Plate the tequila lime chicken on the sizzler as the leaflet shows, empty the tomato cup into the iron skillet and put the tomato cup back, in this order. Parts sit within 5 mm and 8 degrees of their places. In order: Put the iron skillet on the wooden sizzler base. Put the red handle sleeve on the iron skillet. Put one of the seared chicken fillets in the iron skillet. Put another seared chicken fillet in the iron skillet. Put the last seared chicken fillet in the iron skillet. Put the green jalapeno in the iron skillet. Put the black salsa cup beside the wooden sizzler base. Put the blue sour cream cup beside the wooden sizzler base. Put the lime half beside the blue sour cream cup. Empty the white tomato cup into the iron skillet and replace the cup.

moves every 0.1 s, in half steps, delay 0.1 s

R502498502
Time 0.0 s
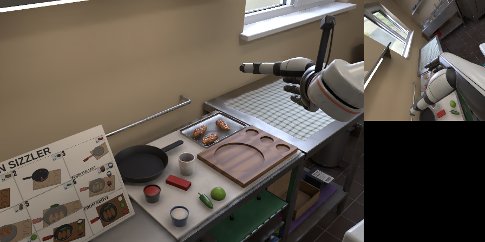C530 R552577445439523576579528554136t521485675i530648677m506649678r482650673l460647646e660548413

B501504502
R502500502 B505514507
B509528513
B513541519
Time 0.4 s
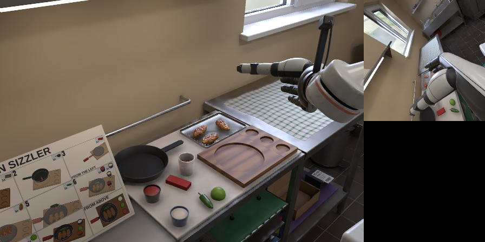C530 R546577441438523575578529556136t521485675i530649677m506649678r482650673l460647646e654548411

B515550523
B516554525
B516556526
B515552525
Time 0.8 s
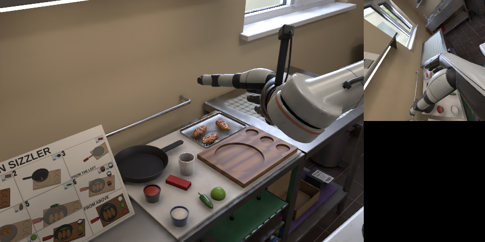C530 R519577423432523570573528562136t521485675i530649677m506649678r482650673l460647646e630548402

B513544521
B510533516
B507520510
hold
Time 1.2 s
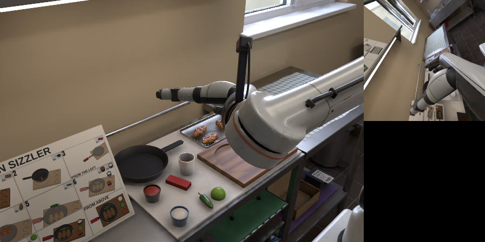C530 R503577411429523567571528565136t521484675i530648677m506649678r482650673l460647646e615548395

hold
hold
hold
hold
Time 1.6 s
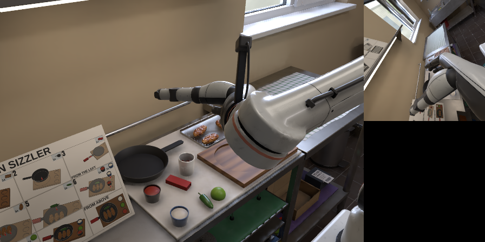C530 R504577411429523567570528565136t521484675i530649677m506649678r482650673l460647646e615548395

hold
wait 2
Ri499500500m500496500
Ri497500500m500472496r500482502l500495503
Ri494500500m501433475r500445491l503462510
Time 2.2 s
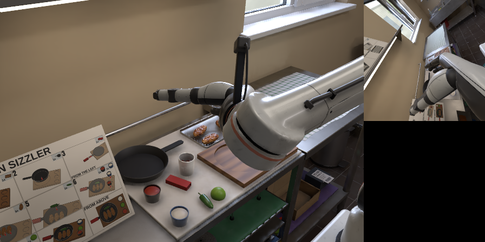C530 R503577411429523567570528565136t521485675i529649677m506645678r482649673l460647646e615548395

Ri493500499m503425442r502416453l509422491
Rm503452438r504434430l510419448
Rm502484460r502472444l505456435
Rr501496475l500493458
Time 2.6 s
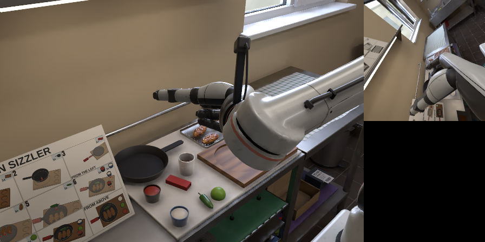C530 R503577411429523567570528565098t521484675i522644678m509563614r485557612l470554614e615548395

Rm500500496l500504486
Rt500501500i500501500r500501493l501501494
R493502516504498497500t500506501i500495500l501500496
R480504534511494492500t500511501i500490500
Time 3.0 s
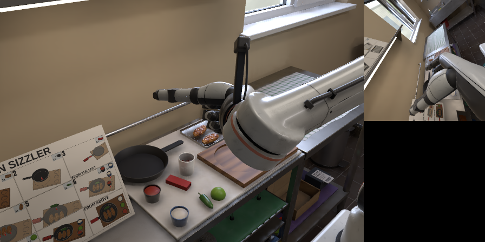C530 R503577411429523566570528565096t522485675i522643678m509562606r485557596l470556586e615548395

R467510555518490485500t500515501i500488500
R457514568521488482500t500513500i500489500
R451520580522484478500t500512500i500488500
R448524584522482476500t500512500i500489500
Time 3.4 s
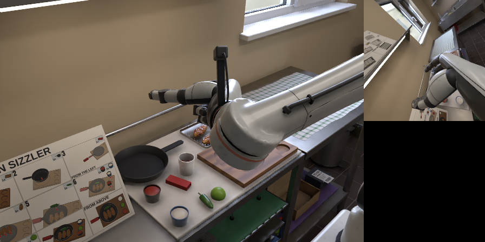C530 R494580424426522564567510573070t522503677i522627678m509562606r485557594l470556585e614548396

R451528582520482476500t500512500i500489500
R453536579520482474500t500511500i500488500
R455542579517480473500t500510500i500488500
R459548578515478471500t500510500i500488500
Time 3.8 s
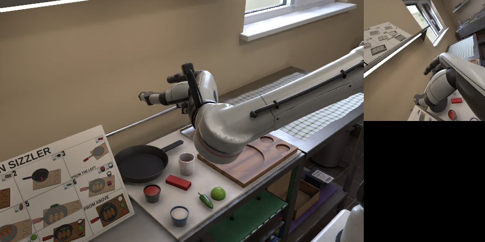C530 R483588441423528557556486582047t522518677i522611678m509562606r485557594l470556585e611548397

R463554578511478470500t500510500i500488500
R467558577509478470500t499510500i499495500
R469562577507478472500t499510500i499494500
R474566574505478471500t500500499
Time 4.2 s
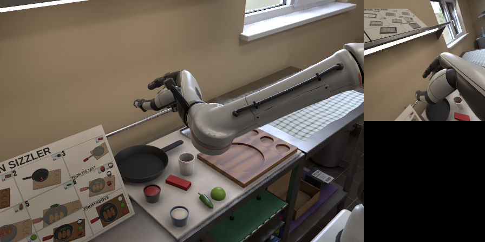C530 R473601458422541547536469588029t521531677i522600678m509562606r485557594l470556585e609549399

R478572573503476471500t501507498i501486497m500500497r500500497l500500498
R484574572501474471500t500502500i500498499m500500499r500500499l501500500
R490576571497476472500t500502501m500500501
R494576568495476472500t499501501i499505501r500500501l500500501
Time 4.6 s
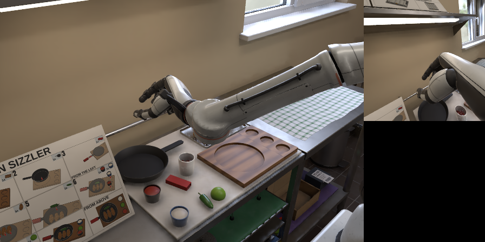C530 R468618473425557533512462592020t521536676i522592677m509562604r486557593l470556584e604549403

R500576567493476473500t501506499i501494499m500500499r500500499l500500499
R506574568491476473500t500501500i500502500m500500499r500500499
R510570569492474475500i499503501m500500501r500500501l501500500
R516568570490474475500t500498501i499504501m500500501r500500501
